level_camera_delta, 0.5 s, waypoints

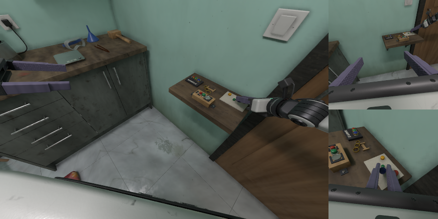R 393 387 405, -5 56 82, 100 0 5, 20. L -335 203 321, 76 36 54, 59 -4 -81, 128. Camera 437, 0 76 65, 100 0 0

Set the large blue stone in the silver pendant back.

R397479514499489499496 L500500500500500500500
